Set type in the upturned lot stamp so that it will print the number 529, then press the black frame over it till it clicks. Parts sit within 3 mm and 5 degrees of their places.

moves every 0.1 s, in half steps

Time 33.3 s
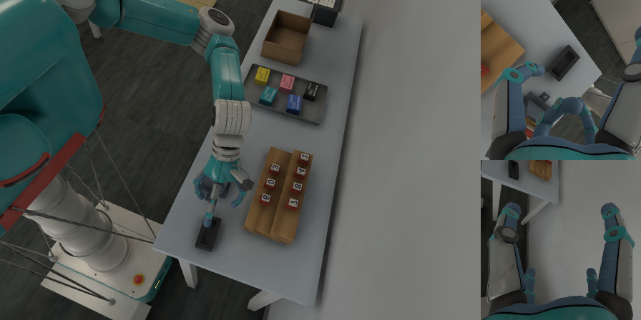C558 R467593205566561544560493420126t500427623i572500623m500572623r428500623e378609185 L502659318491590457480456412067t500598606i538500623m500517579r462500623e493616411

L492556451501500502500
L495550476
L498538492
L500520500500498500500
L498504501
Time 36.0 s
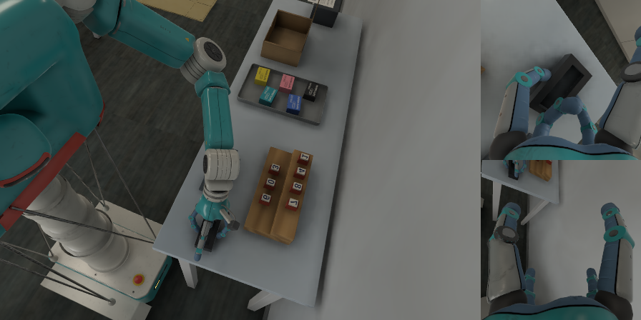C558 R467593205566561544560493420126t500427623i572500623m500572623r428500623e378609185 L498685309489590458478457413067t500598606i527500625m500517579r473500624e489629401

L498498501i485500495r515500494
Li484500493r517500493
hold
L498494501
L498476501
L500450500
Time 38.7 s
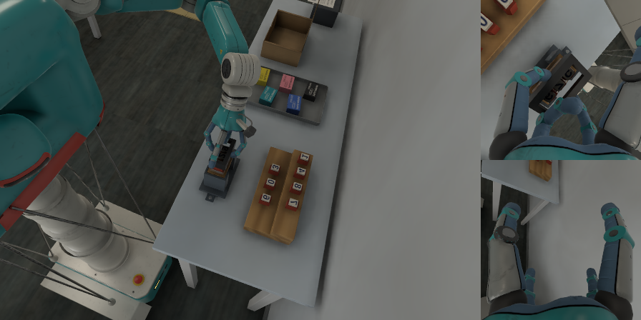C558 R467593205566561544560493420126t500427623i572500623m500572623r428500623e378609185 L504657354488591459472458414067t500598606i527500624m500517579r474500623e481604441

L496508500
L498510501
L500510500
L500508500
L498508501
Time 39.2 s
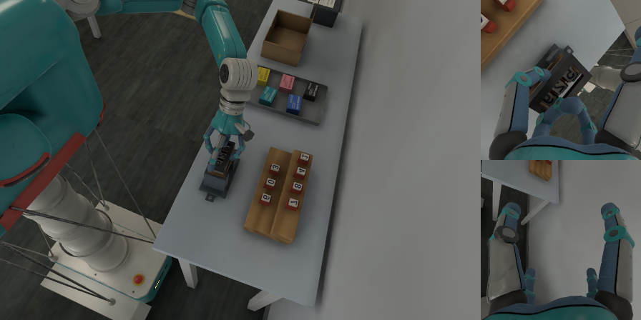C558 R467593205566561544560493420126t500427623i572500623m500572623r428500623e378609185 L504660354488591460472458414067t500598606i527500624m500517579r474500623e481605441

L498510501
L498510501
L498508501
L498508501
L500508500
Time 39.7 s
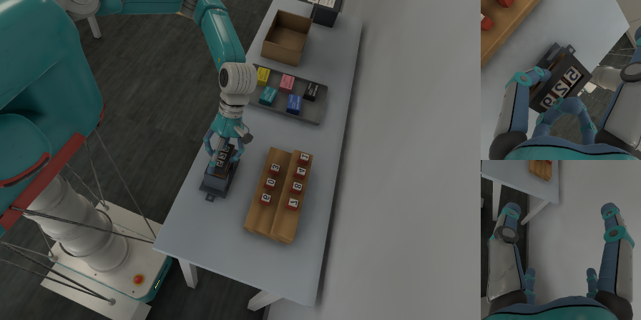C558 R467593205566561544560493420126t500427623i572500623m500572623r428500623e378609185 L504663354488591460472458414067t500598606i527500624m500517579r474500623e481607440

L498508501
hold
hold
Li504500500r494500500
Li508500500r488500500
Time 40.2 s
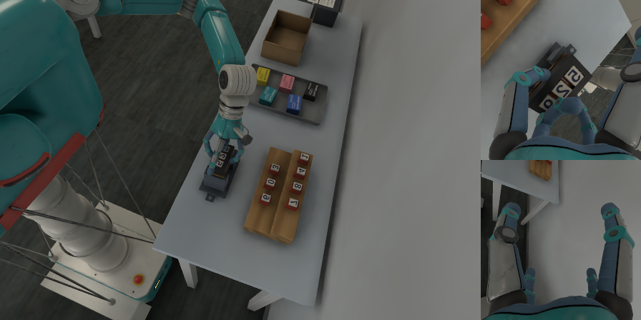C558 R467593205566561545560493420126t500427623i572500623m500572623r428500623e378609185 L504664354488591460472458414067t500598606i529500624m500517579r472500623e480607440

Li512500500r485500499
L500498500i509500500r489500500
Li501500500r499500500
Li497500500r505500501
Lr506500500
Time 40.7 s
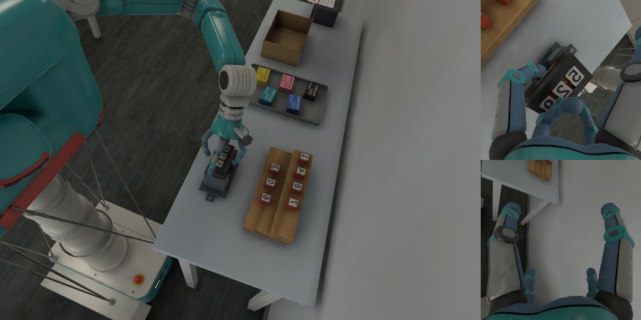C558 R467593205566561545560493420126t500427623i572500623m500572623r428500623e378609185 L504665354488591460472458414067t500598606i535500624m500517579r464500623e480608440

hold
hold
L498486501
L498476501i499500499
L500474500501500502500
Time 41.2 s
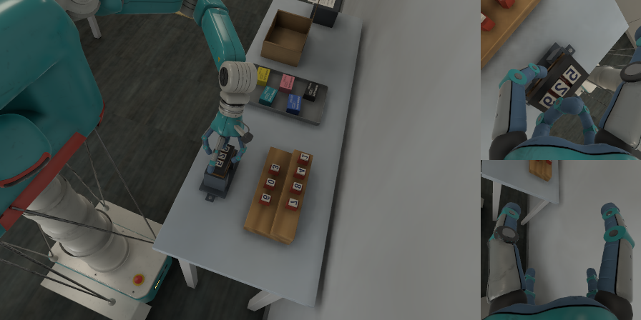C558 R467593205566561545560493420126t500427623i572500623m500572623r428500623e378609185 L504662354488591460472458414067t500598606i533500623m500517579r466500623e481606441

L500478500
L501486502
hold
L498496501
hold
Li491500500r509500500
Li487500501r513500501
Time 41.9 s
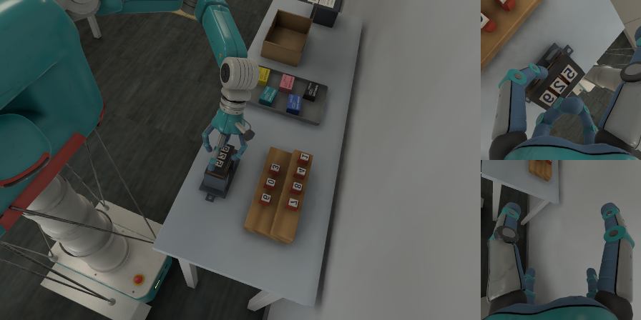C558 R467593205566561545560493420126t500427623i572500623m500572623r428500623e378609185 L504659354487591460472458413067t500598606i532500623m500517579r468500623e481605441

Li487500500r513500500
Li491500500r510500500
hold
hold
hold
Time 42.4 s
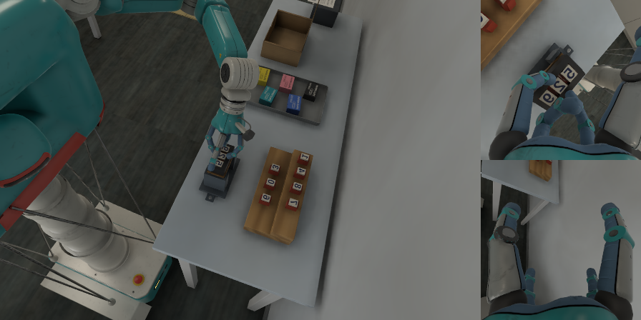C558 R467593205566561545560493420126t500427623i572500623m500572623r428500623e378609185 L504659354487591460472458413067t500598606i519500623m500517579r482500624e481605441

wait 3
L498504501
L498510501
L500512500
L500516500r499500500
L500520500r498500501
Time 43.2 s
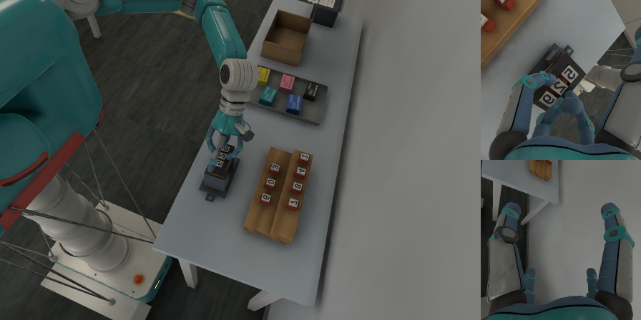C558 R466592205566560544560493420126t500427623i572500623m500572623r428500623e378609185 L504660354487591460472458414067t500598606i518500623m500517579r482500622e481606440

L498524501r498500501
L499526503i501500501r498500502
L498526501i502500502r498500504
L498528501i503500503r501500504
L498530501
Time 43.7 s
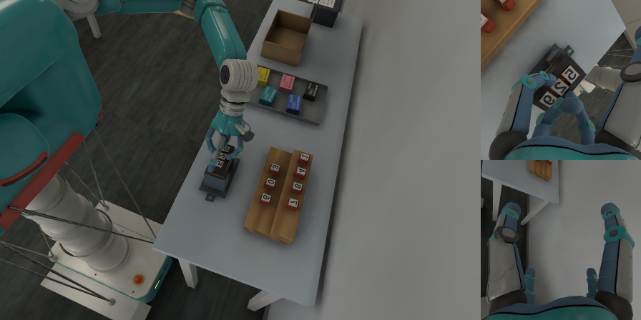C558 R466592205566560544560493420126t500427623i572500623m500572623r428500623e378609185 L504661354488591459472458414067t500598606i518500623m500517579r482500622e481606440

hold
hold
L500504500t500491508i519500501m500491517r480500502
L501472502t500468517i550500496m500455542r449500497
L503430505t500470515i564500490m500419541r433500490
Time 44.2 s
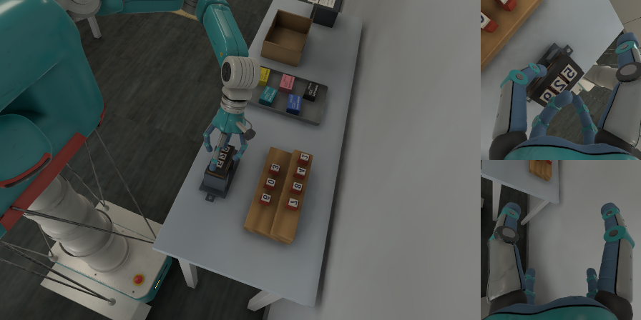C558 R467593205566561545560493420126t500427623i572500623m500572623r428500623e378609185 L505657354487591460472458413067t500579619i546500625m500498609r455500625e481605441

L502396514t500486508i544500495m500423527r454500494
L503396521i517500499m500446505r482500498
L506410523t500503501i499500503m500473497r501500503
L507434521
L505456515
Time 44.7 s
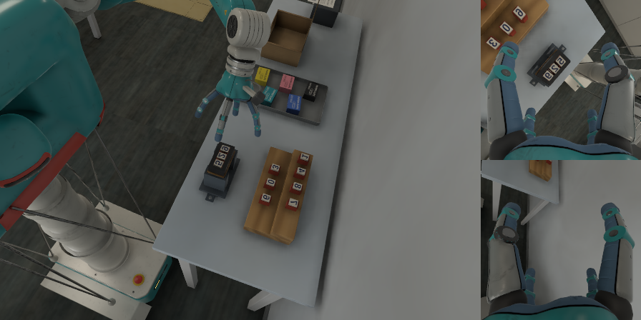C558 R467593205566561544560493420126t500427623i572500623m500572623r428500623e378609185 L506634359487591460472458414126t500573623i574500622m500427624r426500622e481591445

L502478508
hold
L500498500
hold
hold
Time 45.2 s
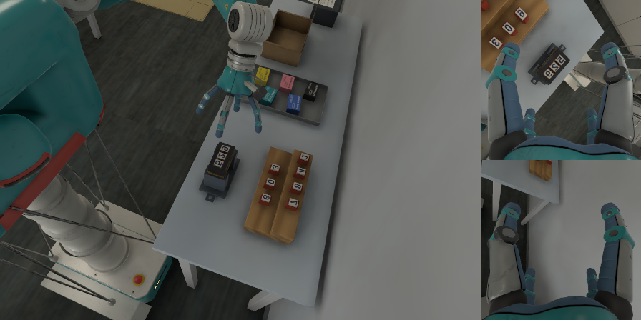C558 R467593205566561545560493420126t500427623i572500623m500572623r428500623e378609185 L506632360487591460472458414126t500573623i573500623m500427623r427500623e481590445

hold
hold
hold
hold
hold
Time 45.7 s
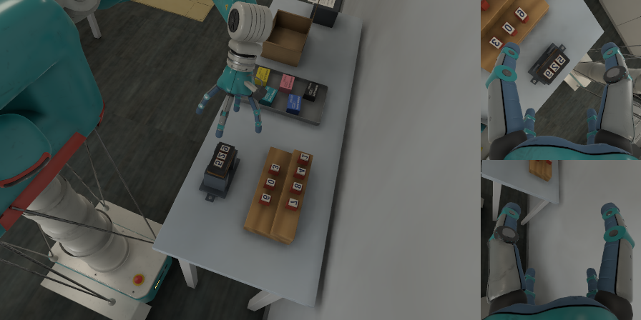C558 R467593205566561545560493420126t500427623i572500623m500572623r428500623e378609185 L506632360487591460472458414126t500573623i573500623m500427623r427500623e481590445

done
